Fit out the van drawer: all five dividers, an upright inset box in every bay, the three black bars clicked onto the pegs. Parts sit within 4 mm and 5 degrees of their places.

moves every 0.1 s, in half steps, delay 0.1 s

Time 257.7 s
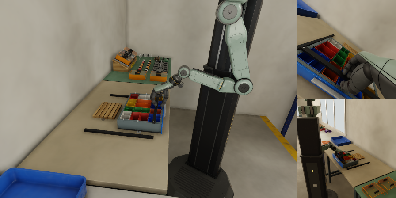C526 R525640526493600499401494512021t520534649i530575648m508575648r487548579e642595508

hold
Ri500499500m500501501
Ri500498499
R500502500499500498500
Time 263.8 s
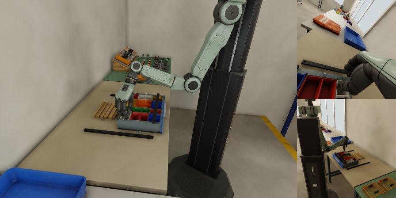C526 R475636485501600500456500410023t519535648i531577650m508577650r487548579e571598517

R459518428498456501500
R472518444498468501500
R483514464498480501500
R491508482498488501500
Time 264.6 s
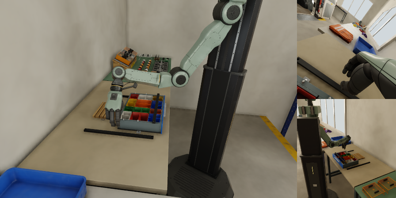C526 R466641469501600500487500401023t519535648i531577650m508577650r487548579e550588511

hold
hold
R503532501501498502500t500496501i500504500m500504500
R503562503t500495501
R503566501i500504500
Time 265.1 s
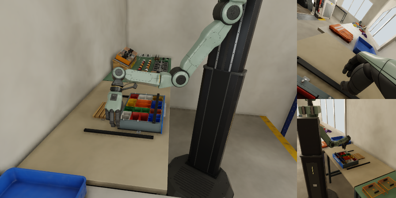C526 R466643469501600500488500401025t519534648i531578650m508578650r487548579e550588511

R500554500t500498500
R500542500m500501500
R500530500
R500520500
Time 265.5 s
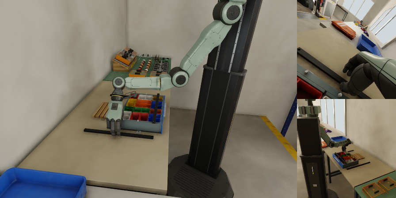C526 R467656469501600500488500401032t519530649i531582650m508582650r487548579e549588511

R500514500
R500508500
hold
hold
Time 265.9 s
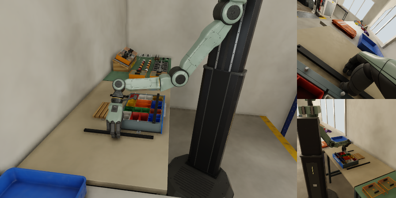C526 R467658469500600500488500401032t520530649i531582650m508582650r487548579e549587511

Rt500504500i500497500m500496500
Rt500505500i500495500m500495500
Rm500495500
R502508499t499506500i500495500m500495500
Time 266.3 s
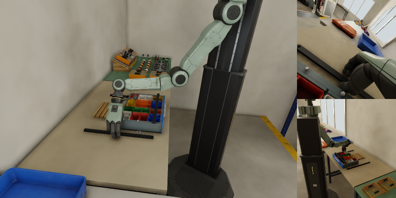C526 R466658469500600500488500401028t520531649i531579650m508578650r487548579e549587510

R502508499498500501500t499506500i500495500m500495500
Rt499507499i500495500m500495500
Rt499508499i500495500m500495500
R501510497t500508499i500495500m500495500
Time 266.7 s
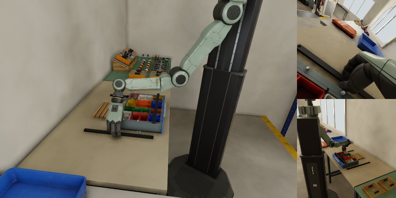C526 R467658470500600500488500401019t520534649i531573650m508572650r487548579e549588511

Ri500495500m500495500
Rt500502499m500500499
Rt500508498i499498499m500498498
Rt501514496i499496498m500496497r500500497
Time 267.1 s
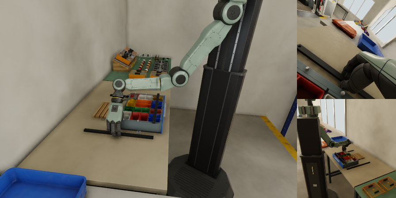C526 R466658469500600500488500401015t520535649i531569650m508570650r487548579e549588511

Rt501519495i499495498m500494498r500500496
hold
R503506497i499494498r500500497
R503500497r500500497
